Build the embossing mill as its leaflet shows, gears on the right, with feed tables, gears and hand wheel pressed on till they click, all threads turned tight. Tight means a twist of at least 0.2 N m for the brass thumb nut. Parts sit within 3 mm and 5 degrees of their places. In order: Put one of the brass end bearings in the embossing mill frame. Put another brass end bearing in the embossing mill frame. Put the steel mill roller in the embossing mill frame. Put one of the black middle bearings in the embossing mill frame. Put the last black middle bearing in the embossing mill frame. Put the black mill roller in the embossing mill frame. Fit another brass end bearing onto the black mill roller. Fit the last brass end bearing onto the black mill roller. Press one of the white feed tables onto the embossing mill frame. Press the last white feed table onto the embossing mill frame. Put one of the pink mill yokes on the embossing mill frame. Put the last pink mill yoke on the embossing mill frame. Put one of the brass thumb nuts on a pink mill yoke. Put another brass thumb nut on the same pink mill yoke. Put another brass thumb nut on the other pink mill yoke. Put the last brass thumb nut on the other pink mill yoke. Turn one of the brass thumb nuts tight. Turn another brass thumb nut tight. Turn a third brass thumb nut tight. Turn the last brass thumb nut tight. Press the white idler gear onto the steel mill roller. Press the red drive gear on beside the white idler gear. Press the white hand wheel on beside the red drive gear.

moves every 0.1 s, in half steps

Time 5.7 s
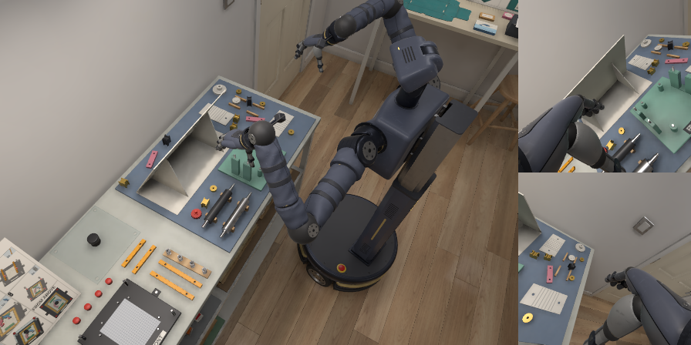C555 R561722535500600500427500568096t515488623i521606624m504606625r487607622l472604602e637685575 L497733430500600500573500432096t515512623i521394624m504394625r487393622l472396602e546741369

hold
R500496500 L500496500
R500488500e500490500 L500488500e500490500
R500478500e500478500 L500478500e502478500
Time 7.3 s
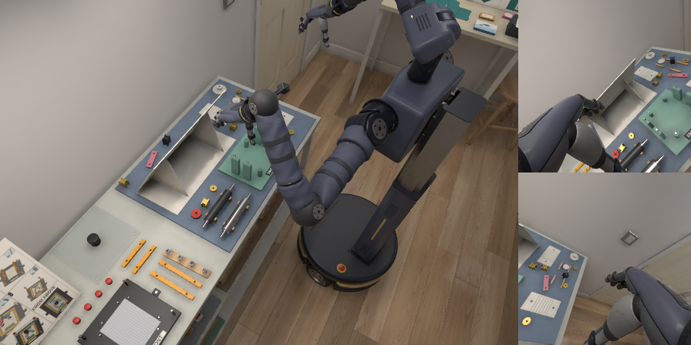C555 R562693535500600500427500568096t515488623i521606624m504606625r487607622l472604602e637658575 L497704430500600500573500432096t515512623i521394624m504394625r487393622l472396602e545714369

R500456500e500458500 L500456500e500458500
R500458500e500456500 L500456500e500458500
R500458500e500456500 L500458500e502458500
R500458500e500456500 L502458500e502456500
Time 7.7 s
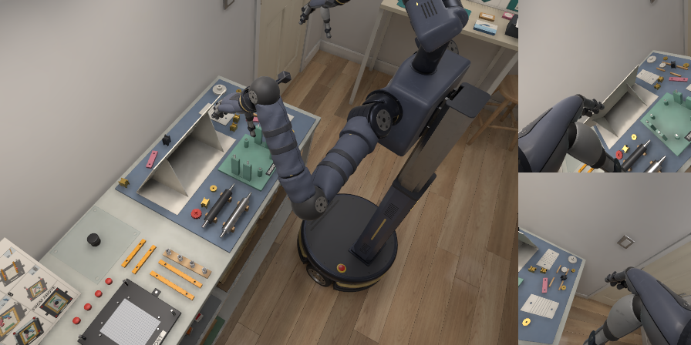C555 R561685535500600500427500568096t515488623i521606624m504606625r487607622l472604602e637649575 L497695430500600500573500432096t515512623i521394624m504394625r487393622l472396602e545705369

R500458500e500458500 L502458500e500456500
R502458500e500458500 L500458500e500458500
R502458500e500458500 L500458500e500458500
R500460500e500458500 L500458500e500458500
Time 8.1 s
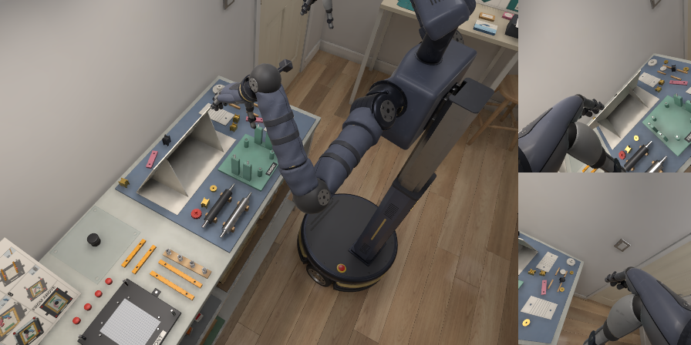C555 R562674535500600500427500568096t515488623i521606624m504606625r487607622l472604602e637640574 L497685430500600500573500432096t515512623i521394624m504394625r487393622l472396602e545696369

R500464500e500460502 L500464500e504462498
R500474500e498466504 L500474502e506468496
R500486502e500480502 L502486502e504482498
Re500494500
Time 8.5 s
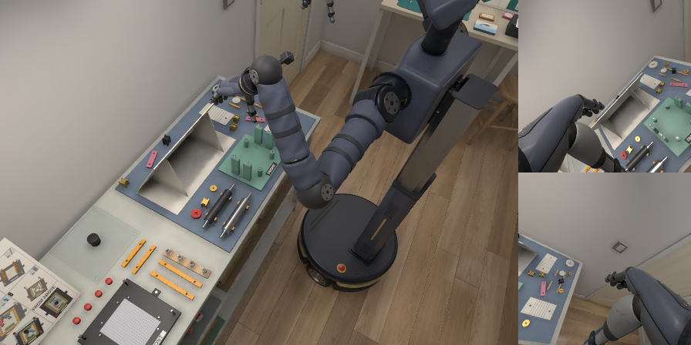C555 R562670535500600500427500568096t515488623i521606624m504606625r487607622l472604602e637633575 L497681430500600500573500432096t515512623i521394624m504394625r487393622l472396602e546689368

hold
hold
hold
hold
B500500503
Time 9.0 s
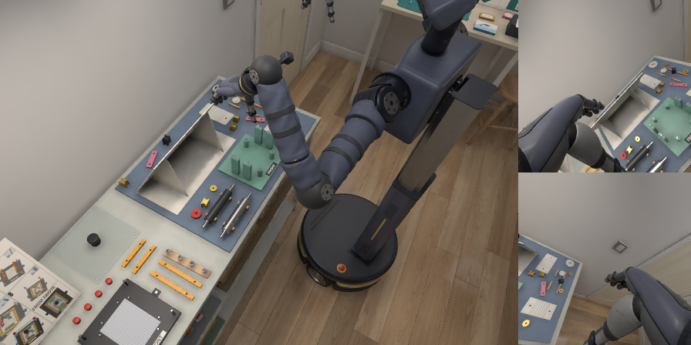C555 R561670535500600500427500568096t515488623i521606624m504606625r487607622l472604602e637633575 L497681430500600500573500432096t515512623i521394624m504394625r487393622l472396602e546689369

B500500513
B500500528
R500498496 L500500496 B500500543
L500500492 B500500555
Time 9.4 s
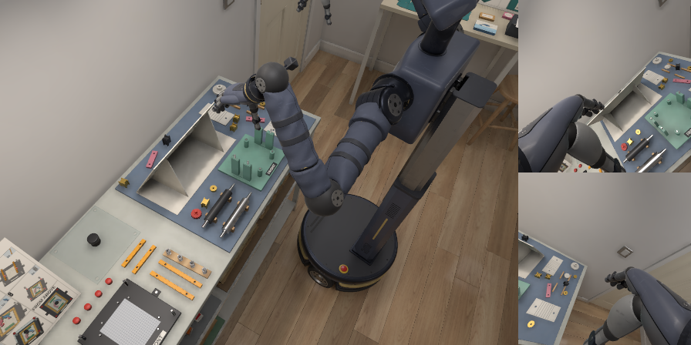C555 R557670529500600500422500563096t515488623i521606624m504606625r487607622l472604602e629633574 L500681420500600500578500437096t515512623i521394624m504394625r487393622l472396602e553689362

R498498494 L500500492 B500500564
R500500496 B500500570
B500500573
L502498500 B500500572
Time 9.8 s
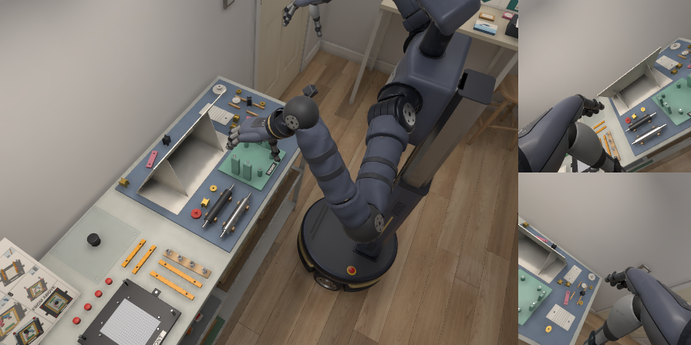C555 R545670509500600500411500546096t515488623i521606624m504606625r487607622l472604602e607633568 L512681391500600500589500454096t515512623i521394624m504394625r487393622l472396602e576689345

B500500567
B500500559
B500500548
L499500504 B500500535
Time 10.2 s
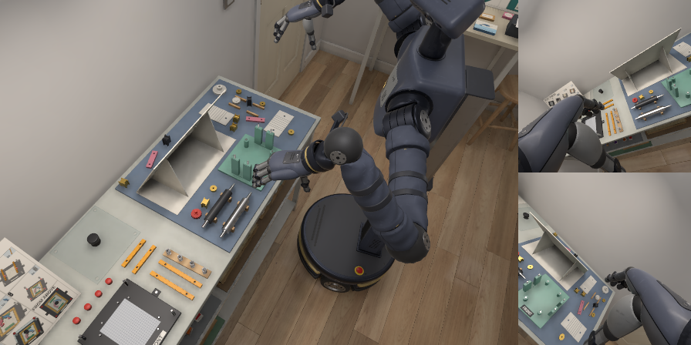C555 R539670490500600500404500529096t515488623i521606624m504606625r487607622l472604602e589633559 L527681368500600500596500471096t515512623i521394624m504394625r487393622l472396602e598690334

B500500520
R499500506 L499498506
L499498506
R500500504
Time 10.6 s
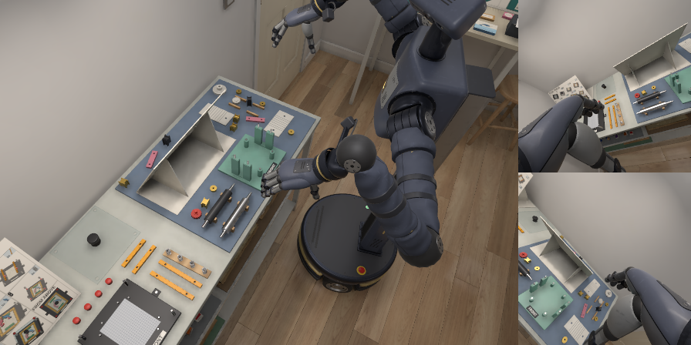C555 R538670486500600500403500526096t515488623i521606624m504606625r487607622l472604602e585633557 L531681364500600500597500474096t515512623i521394624m504394625r487393622l472396602e603689333

L499500502
hold
hold
hold
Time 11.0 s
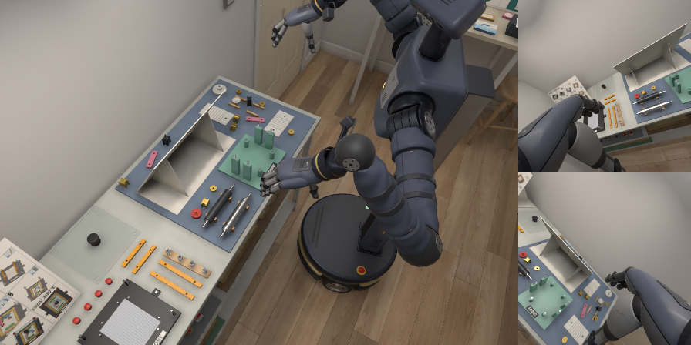C555 R538670487500600500403500526096t515488623i521606624m504606625r487607622l472604602e586633558 L530681364500600500597500474096t515512623i521394624m504394625r487393622l472396602e603689333

hold
hold
hold
hold
L499498497502500501500
